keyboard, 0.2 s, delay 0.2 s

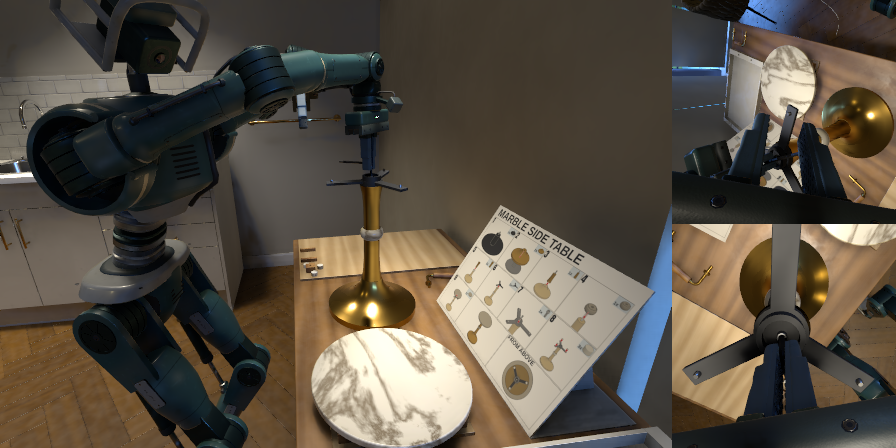R 70 175 861, 2 100 -2, -62 0 -78, 5. L -85 74 948, 8 70 -71, -6 71 70, 26. Base. Camera 559, -1 35 94, 100 4 0

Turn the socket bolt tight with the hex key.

R> e7 x5
